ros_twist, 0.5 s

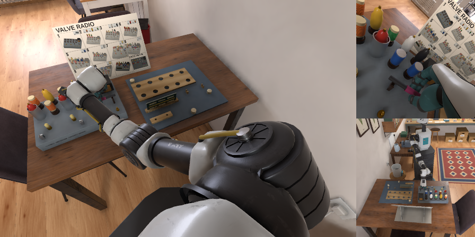R 672 -239 96, 0 0 -100, 94 -34 0, 8, tips 15 36 124, 23 59 125, 6 59 125, -10 42 56, -22 41 51. Base. Head -49 53. Camera 57 -59 698, 37 -46 -81, -75 -66 2

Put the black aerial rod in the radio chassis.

twist: {linear: {x: -0.003, y: 0.002, z: -0.008}, angular: {x: 0.03, y: 0.00, z: 0.02}}
gripper: {position: 0.000}
thumb: {thumb_x: 0.000, thumb_y: 0.000, thumb_z: 0.000}
index: {index_x: 0.000, index_y: 0.000, index_z: 0.000}
middle: {middle_x: 0.000, middle_y: 0.000, middle_z: 0.000}
ring: {ring_x: 0.000, ring_y: 0.000, ring_z: 0.000}
little: {little_x: 0.000, little_y: 0.000, little_z: 0.000}
cmd_vel: {linear: {x: 0.000, y: 0.000}, angular: {z: 0.000}}
head: {pan: 0.00, tilt: 0.00}
